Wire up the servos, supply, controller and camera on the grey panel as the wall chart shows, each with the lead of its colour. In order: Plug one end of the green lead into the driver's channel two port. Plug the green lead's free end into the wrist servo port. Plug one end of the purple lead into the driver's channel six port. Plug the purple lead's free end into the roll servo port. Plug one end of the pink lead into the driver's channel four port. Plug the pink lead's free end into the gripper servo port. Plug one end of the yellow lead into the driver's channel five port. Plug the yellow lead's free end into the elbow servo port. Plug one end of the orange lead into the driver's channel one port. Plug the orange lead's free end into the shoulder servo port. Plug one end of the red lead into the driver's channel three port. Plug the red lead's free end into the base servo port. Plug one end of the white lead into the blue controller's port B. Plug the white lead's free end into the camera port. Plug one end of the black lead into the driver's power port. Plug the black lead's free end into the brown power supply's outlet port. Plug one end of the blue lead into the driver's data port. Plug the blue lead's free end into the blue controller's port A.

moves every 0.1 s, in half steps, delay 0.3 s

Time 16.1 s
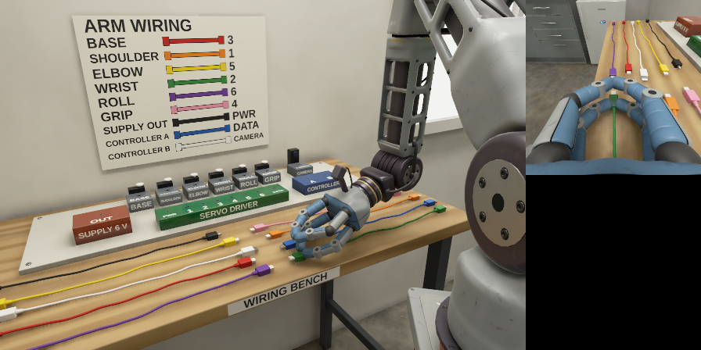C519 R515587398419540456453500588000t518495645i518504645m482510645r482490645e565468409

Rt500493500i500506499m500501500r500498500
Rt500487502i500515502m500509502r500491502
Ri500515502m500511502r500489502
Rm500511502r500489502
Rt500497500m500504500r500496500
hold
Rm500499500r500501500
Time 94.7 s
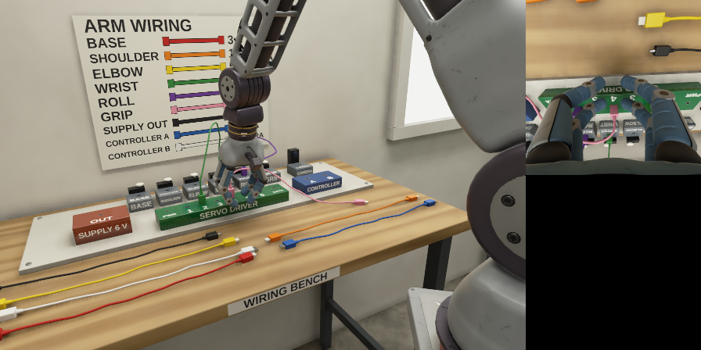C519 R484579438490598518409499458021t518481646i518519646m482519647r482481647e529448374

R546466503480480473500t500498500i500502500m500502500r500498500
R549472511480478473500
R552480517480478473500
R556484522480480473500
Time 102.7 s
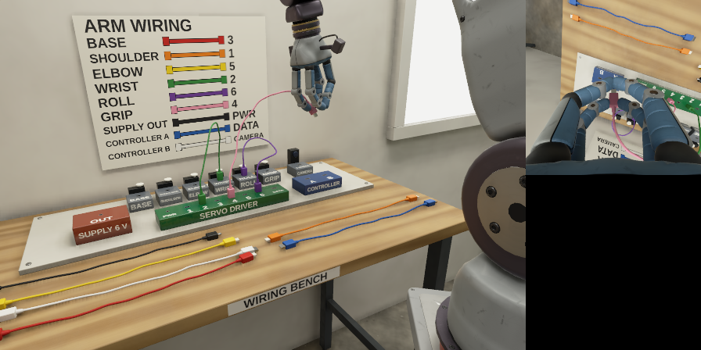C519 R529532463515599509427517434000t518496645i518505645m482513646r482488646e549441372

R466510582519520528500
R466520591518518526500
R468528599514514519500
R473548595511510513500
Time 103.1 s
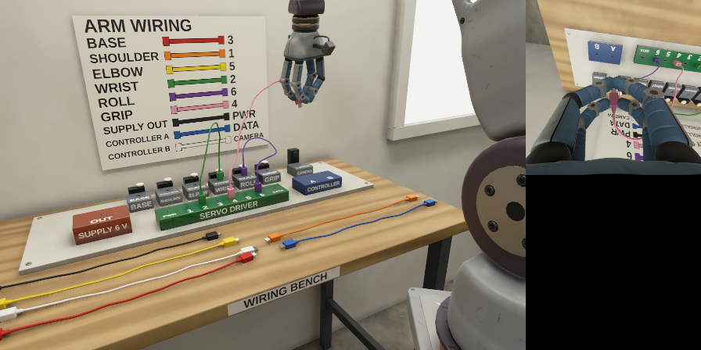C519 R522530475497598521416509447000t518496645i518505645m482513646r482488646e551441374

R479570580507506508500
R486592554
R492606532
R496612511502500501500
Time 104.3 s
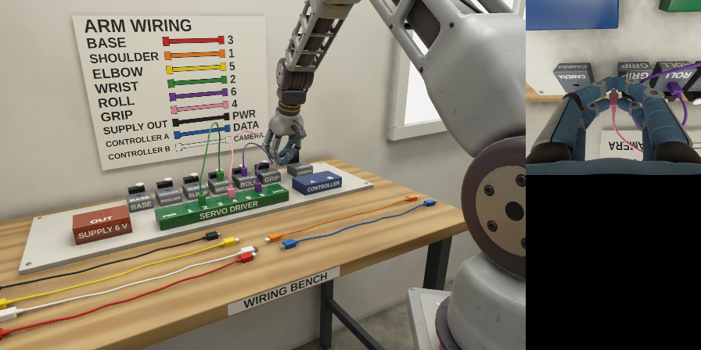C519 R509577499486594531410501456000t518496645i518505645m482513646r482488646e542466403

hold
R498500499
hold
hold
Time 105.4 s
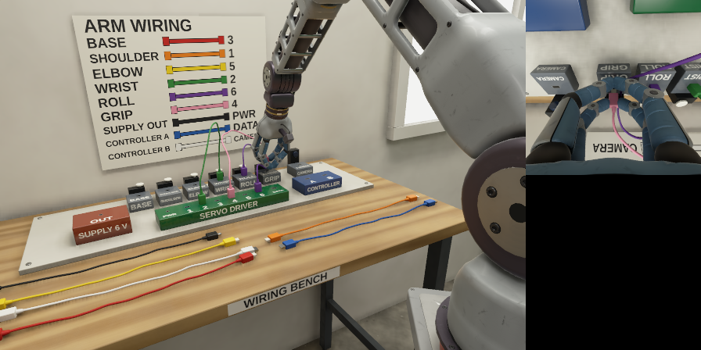C519 R502577495487594531410502456000t518496645i518505645m482513646r482488646e537465401

R500512500498498499500
R501508498489498494500
R502508496478500490500
R502508496473500487500
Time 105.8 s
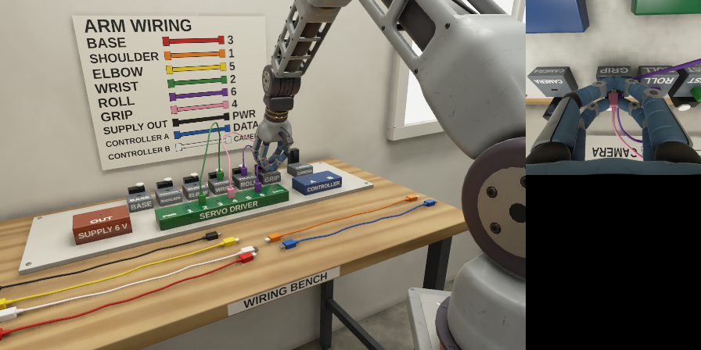C519 R502580495487594532410502456000t518496645i518505645m482513646r482488646e537466402

R503510495471500486500
R503514495481500489500
R502518496
R501518498496500498500
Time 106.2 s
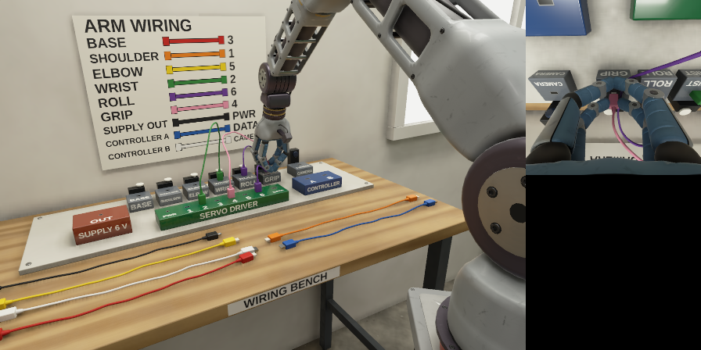C519 R503580495492598521410502456000t518496645i518505645m482513646r482488646e536470405

R501520498
R501522498m500459473
R501526498
R501526498
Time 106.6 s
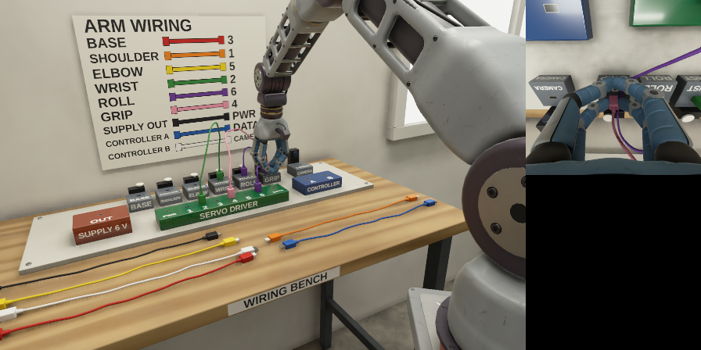C519 R503581494496599513411502455000t518496645i518505645m482513646r482488646e534474407

hold
R500500500498500499500r500540474
hold
R500504500
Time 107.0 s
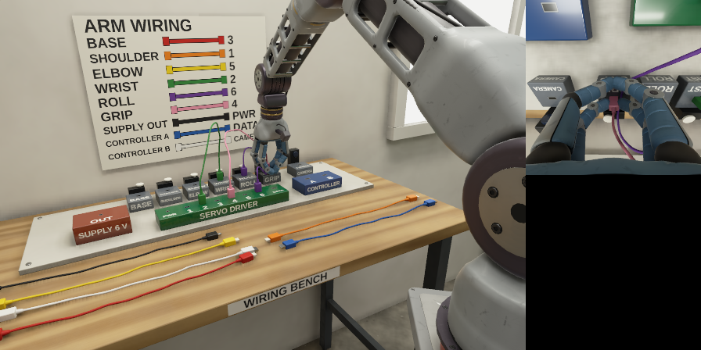C519 R503582494496599514411502455000t518496645i518505645m482513645r482488645e534474407

Rr500541473
hold
hold
R500500500500500500500
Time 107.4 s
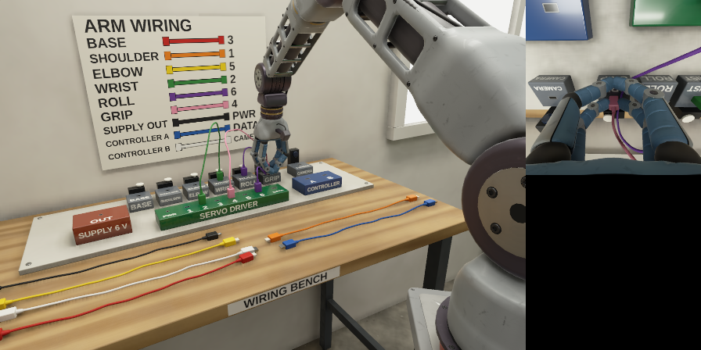C519 R503581494496599513411502455000t518496645i518505645m482513646r482488646e535474407

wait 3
Ri500464473r500540473
Rt500517490i500474483m500468482r500531482
Rt500500498i500495496m500488495r500511495
Rt500487501i500511501m500504500r500496500
Rt500487502i500513502m500506501r500494501
Rm500506501r500494501
hold
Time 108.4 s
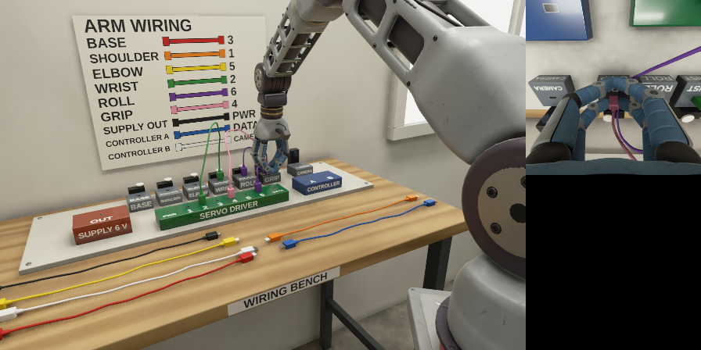C519 R503581494496599513411502455000t518495645i518505645m482513646r482487646e535474407

Rm500501500r500498500
R501500498t500499500i500502500
R507500483496500498500t500499500i500502500m500500499
R518500471
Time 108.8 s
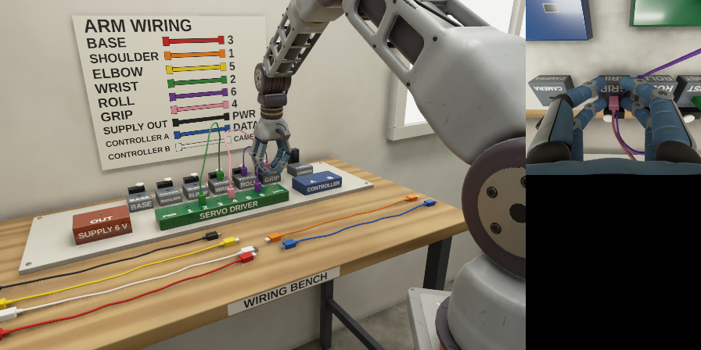C519 R503581494496599513411502455019t518482647i518517647m482519647r482481647e535474407

R541500479t500499500m500501500
R557492500
R559466517
R548434522
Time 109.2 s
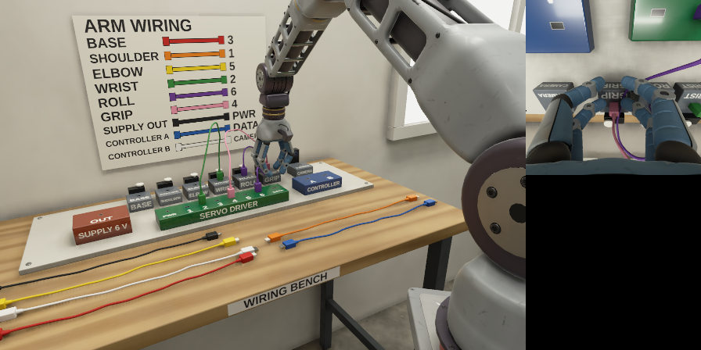C519 R505582490496599512411502455022t518481647i518519647m482519646r482481647e535472406

R527408517
R509396509
R498388504
R497388501
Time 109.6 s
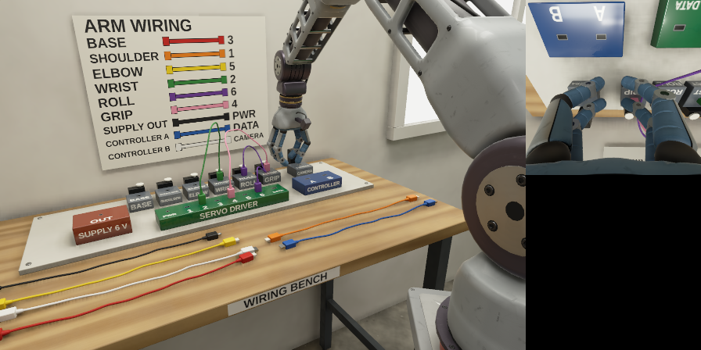C519 R516572493496599512411502455023t518480647i518519647m482520647r482481647e542468405

R495390493497498496500
R494394483498492492500t500499500i500501500m500501500r500499500
R487412465494484485500
R482434449492478477500t500499500r500498500
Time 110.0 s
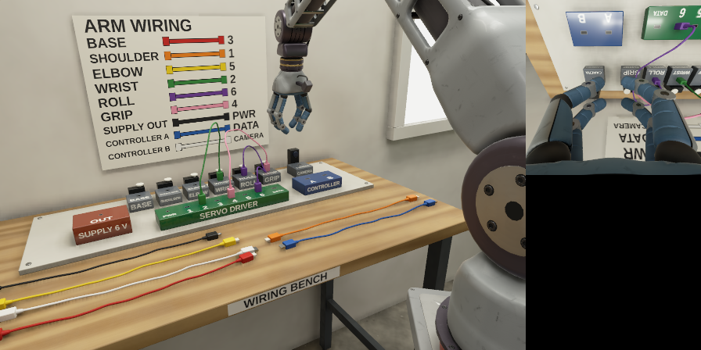C519 R516549494497599512411502455023t518480647i518519647m482520647r482481647e544461399

R476462439489474474500t500499500i500502500m500501500
R477480437490474472500t500499500m500501500
R477494437490474472500t500498500m500502500r500499500
R476500436489474474500i500501500r500499500
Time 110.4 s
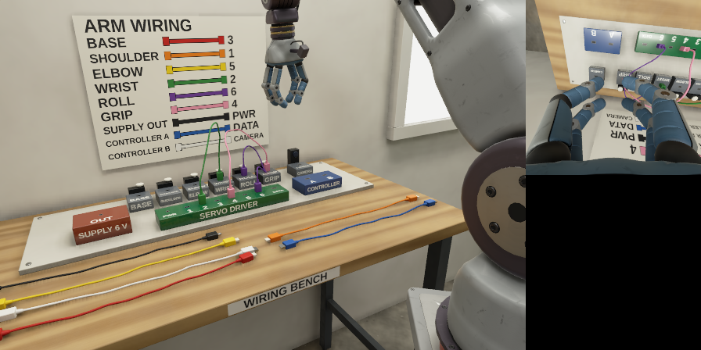C519 R514532486508599508418511444025t518480647i518520647m482520647r482479647e542456393

R477504437489474474500i500501500r500499500
R476506439490474472500
R475508438490472472500
R475510438489472474500r500499500
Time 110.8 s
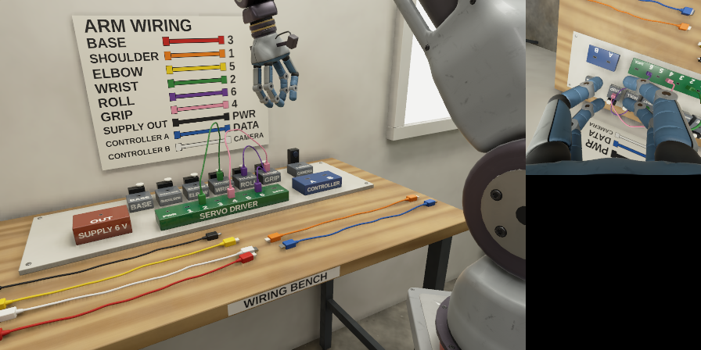C519 R509531473525597504433521429028t518478647i518522647m482522647r482478647e536453387

R476512436489474474500
R475516438490474472500
R475518438490474472500
R473520437489474474500
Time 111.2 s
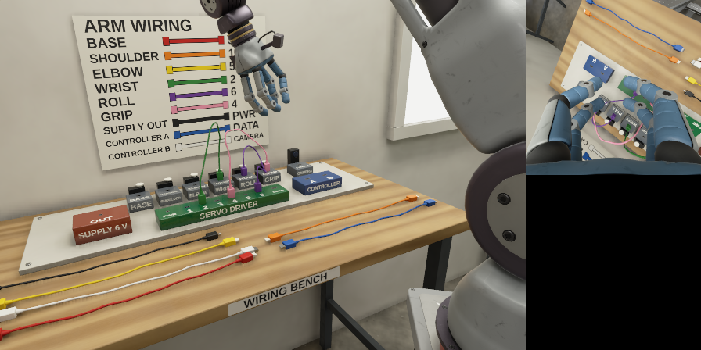C519 R505532460543590505453527416029t518477647i518522647m482522647r482477647e530451381

R471524436489474474500
R468526437489474474500
R466530438490474472500
R463536439490474472500
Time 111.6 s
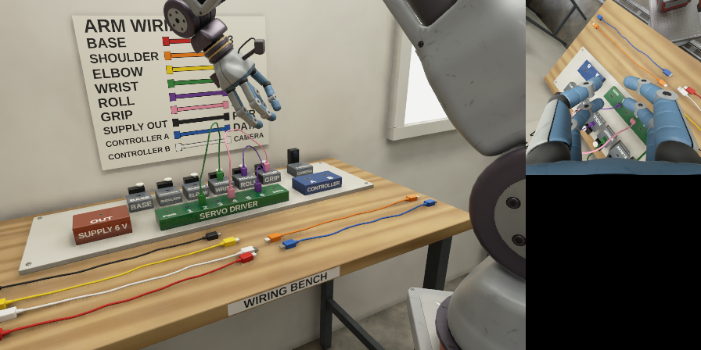C519 R500536447558581508476527407029t518477647i518522647m482522647r482477647e523451375

R459542437489474474500
R457544437491474475500
R451550439491474475500
R450556438489474474500
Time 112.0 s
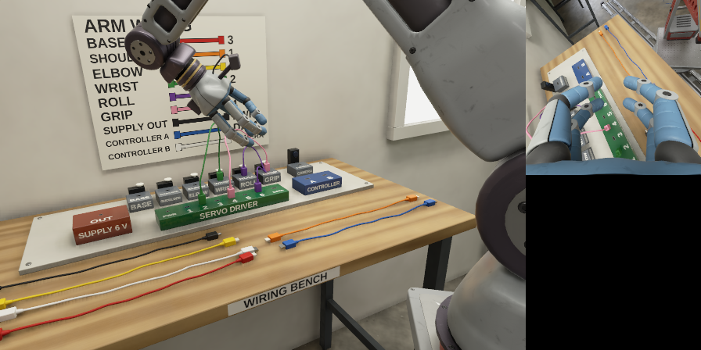C519 R493542434571569516499523403029t518477647i518522647m482522647r482477647e514454371

R452562442489474474500
R457566445489474474500
R467572457491474475500
R478576465492478477500
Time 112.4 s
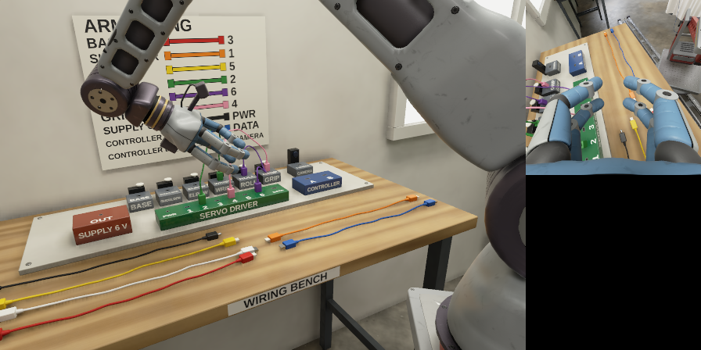C519 R483553421579556526521514403029t518477647i518522647m482522647r482477647e501461366

R493574480494482481500
R503564490494486485500
R507548499496490491500
R506532501497494496500
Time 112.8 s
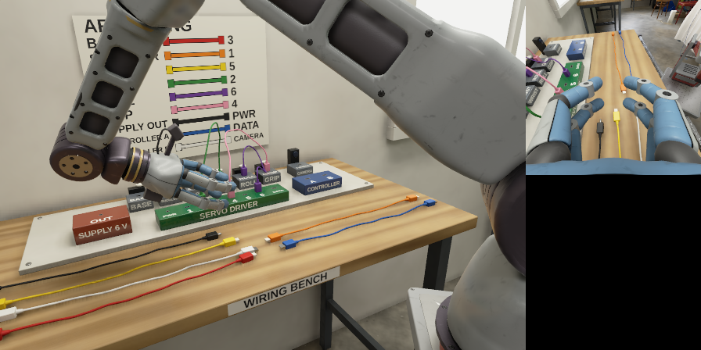C519 R477568413582543537539503408029t518477647i518523647m482522647r482477647e488472362

R504516502
R502504501
R502500501500500500500
hold
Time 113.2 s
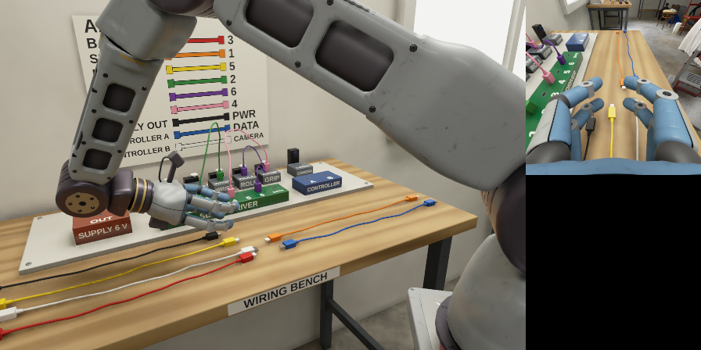C519 R478576413582539541545498411029t518477647i518523647m482522647r482477647e483479362

R500500500
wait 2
R492508498t500503500i500497500m500497500r500504500
R485516494t500505498i500494498m500494498r500506498
R477526492502500501500t500514495i500480493m500480493r500520493
R475530491t500501500i500499500m500499500r500501500
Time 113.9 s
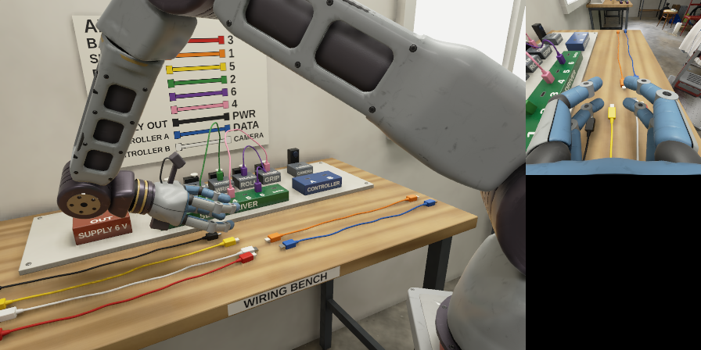C519 R478577413582539541545498411029t518477647i518523647m482522647r482477647e483479362

R474534490t500506499i500491498m500492498r500509498
R477536492502500501500t500494503i500509504m500509504r500492504
R494534499i500506502m500506502r500494502
R512530507
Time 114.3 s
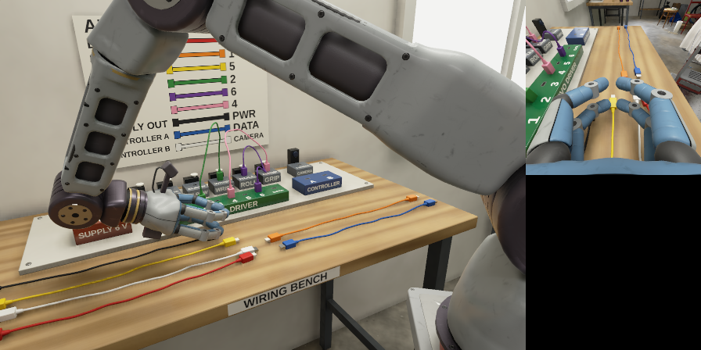C519 R474581411582539541545499411007t518487644i518510643m482510643r482489643e479484361

R523518513
R525508513
R521500512
R516500509
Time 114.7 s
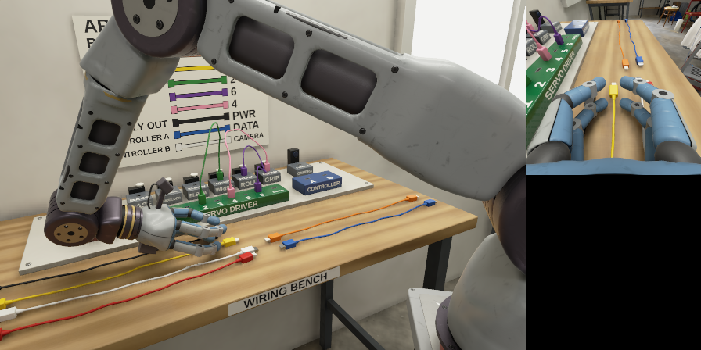C519 R473588411582539541545500411020t518482647i518518646m482518646r482482646e476490362

hold
hold
hold
Rt500504500i500497500m500497500r500503500
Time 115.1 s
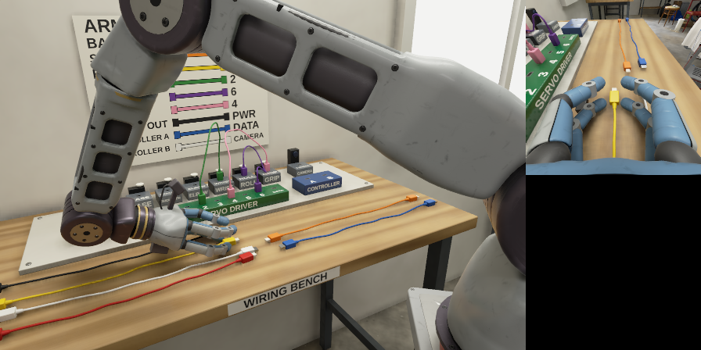C519 R477589413582539542545500411021t518481647i518519646m482519646r482481646e478488364

Rt500506500i500495500m500496500r500505500
Rm500496500
Rt500506500i500495500m500495500r500505500
Rt500505500i500495500m500495500r500505500
Rt500505500i500495500m500501500r500500499
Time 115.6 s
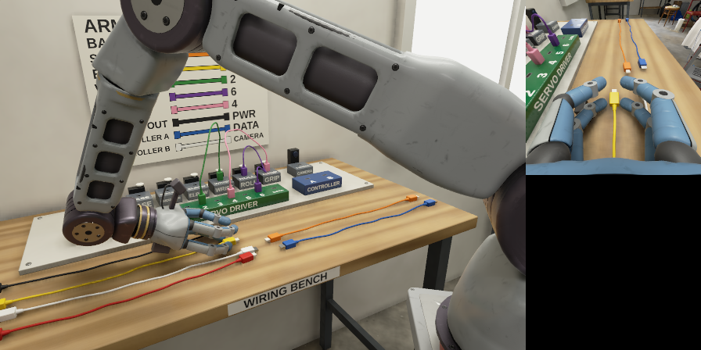C519 R477589413582539542545500411016t518484647i518517647m482517646r482483647e478488364

Rt500506500i500495500m500501500r500500499
Ri500495500
Ri500495500
Rt500503498i500495498m500494498r500505499
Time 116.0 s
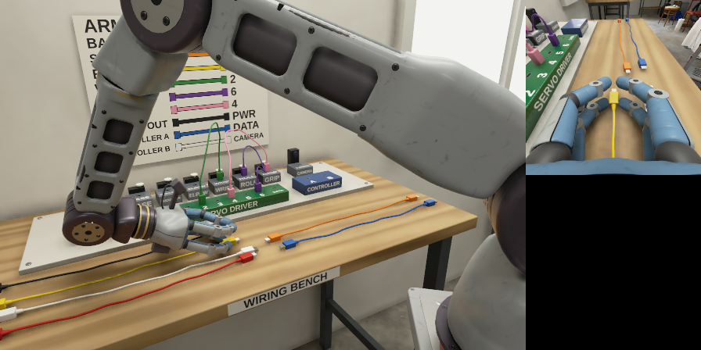C519 R477589413582539542545500411004t518491647i518511647m482515647r482485647e478488364

Rt500513493i500482490m500480491r500518492
Rt500523486i500469479m500466481r500532482
Rt500529480i500462470m500459472r500540473
Ri500462471m500460473
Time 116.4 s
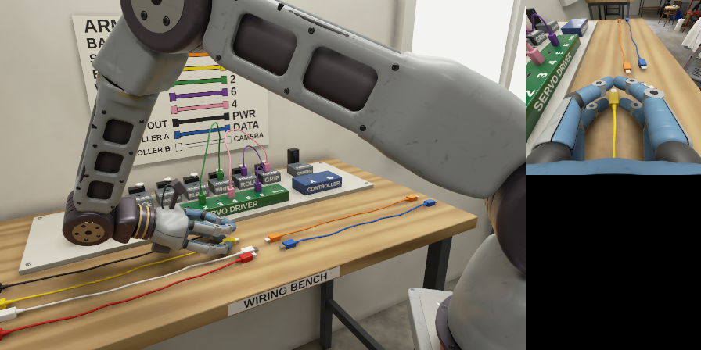C519 R477589413582539542545500411000t518495647i518507647m482515647r482486646e478488364

Rt500527481
Rm500461474r500539474
R504494502501502503500
R508480502503506506500
R513468505505510512500
R516462509505514516500
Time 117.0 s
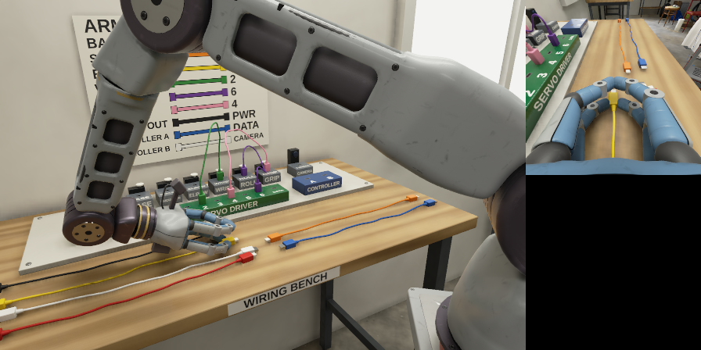C519 R477589413582539541545500411000t518497645i518506645m482512645r482487645e478488364

R521462512506516522500
R523462513509520525500
R525466513510522528500
R525472516510524528500
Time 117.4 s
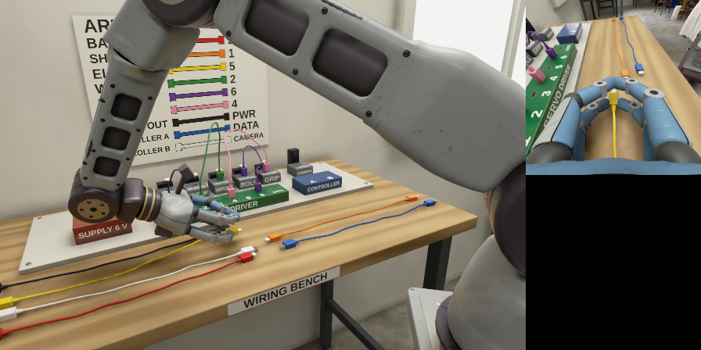C519 R480583415581546536538507408000t518497645i518506645m482512645r482487645e482482365

R524476515510524528500
R522480514510524528500
R523482513509522530500
R522484514509522530500
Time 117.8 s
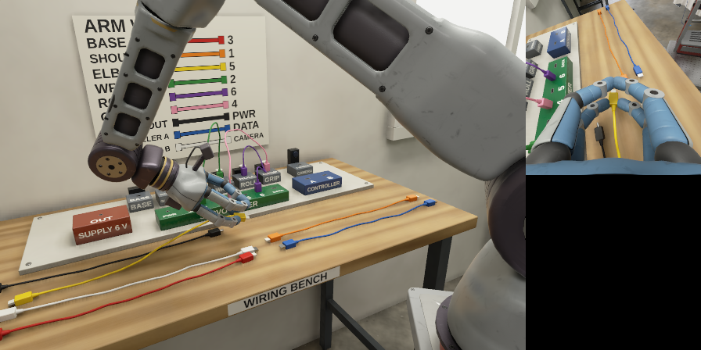C519 R485577417576559528520520404000t518497645i518506645m482512645r482487645e492470367

R522486514510524528500
R522490514510524528500
R520490513510522528500
R520490513509522530500
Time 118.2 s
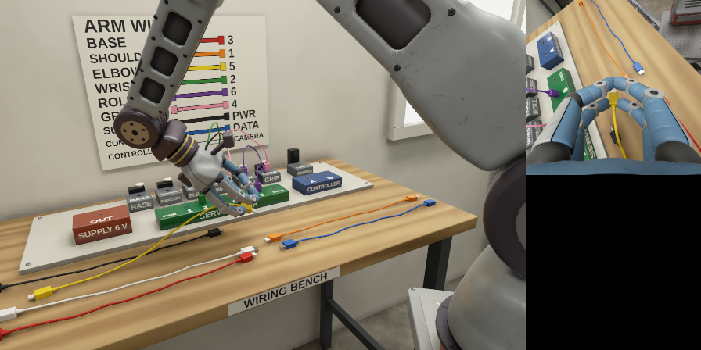C519 R489573420566573521499528404000t518497645i518506645m482512645r482487645e502461368

R518492512509524530500
R518492512511524529500
R517492514511522529500
R516492513509522530500
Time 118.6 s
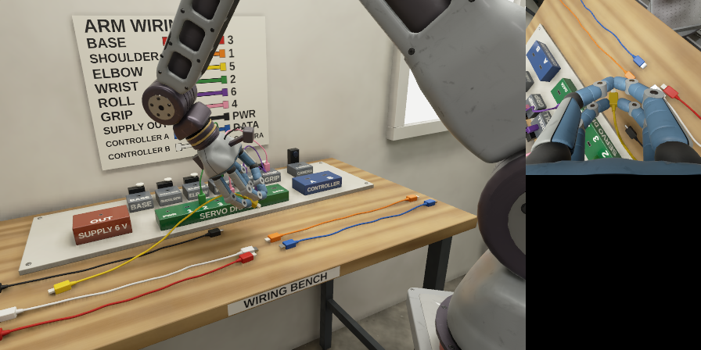C519 R493572422552584516477532408000t518497645i518506645m482512645r482487645e512454369

R514494512509524530500
R513494514510524528500
R512494516510522528500
R508496514510522528500
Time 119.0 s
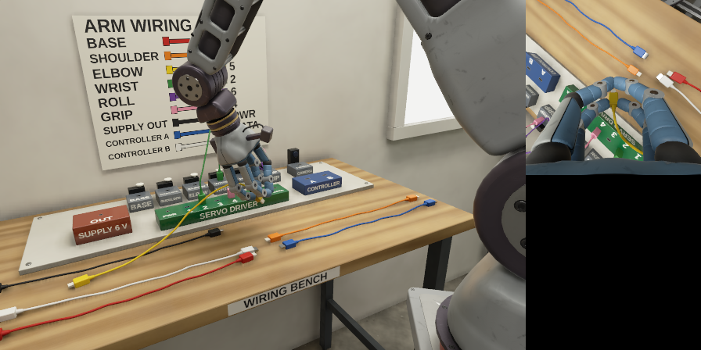C519 R496571425536592515455531416000t518497645i518506645m482512645r482487645e521448368

R507496513510522531500
R502498513510524531500
R499500515510524528500
R495500518510522528500
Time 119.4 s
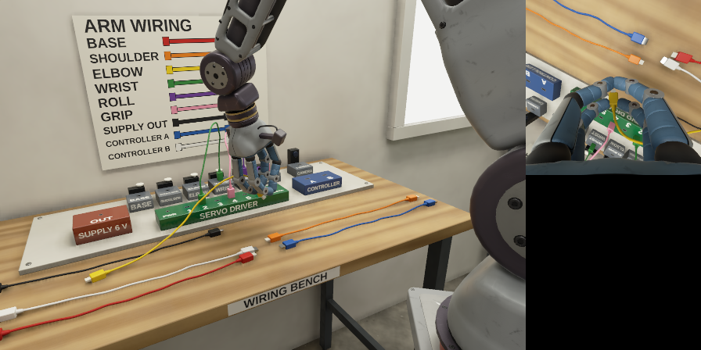C519 R498570428520597517436526428000t518497645i518506645m482512645r482487645e529444366

R492502523509522530500
R490504531509522530500
R481510547510522528500
R473514561510520524500
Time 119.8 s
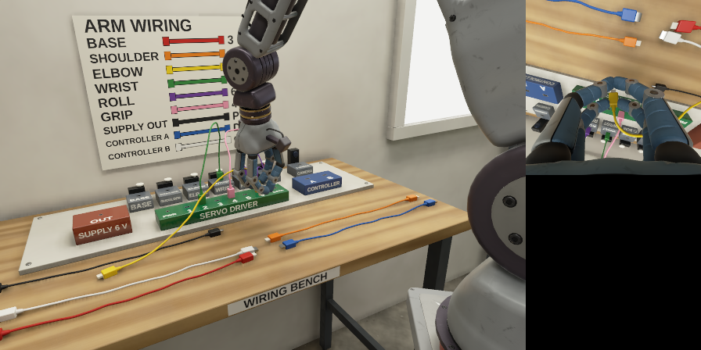C519 R497570432502597522421515441000t518497645i518506645m482512645r482487645e535441365

R471520566506514517500
R474522559505508512500
R479522546503504506500
R485518531
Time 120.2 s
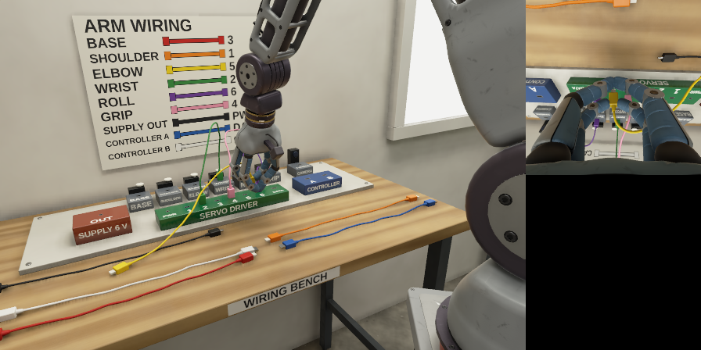C519 R492572442488595529411503454000t518497645i518506645m482512645r482487645e536442369

R491512516
R496504507
hold
hold
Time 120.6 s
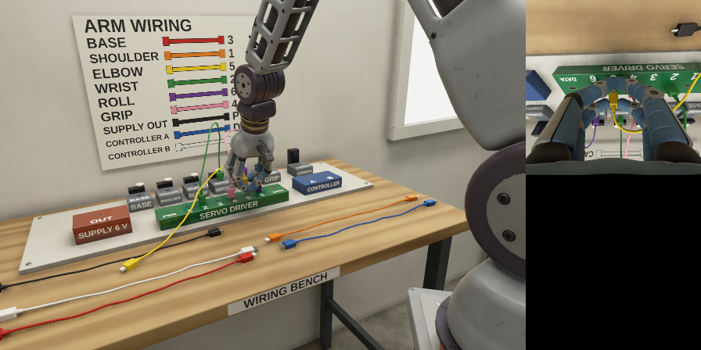C519 R488576451486594531410500457000t518497645i518506645m482512645r482487645e533448376

hold
hold
R501502498
R501504498499502502500
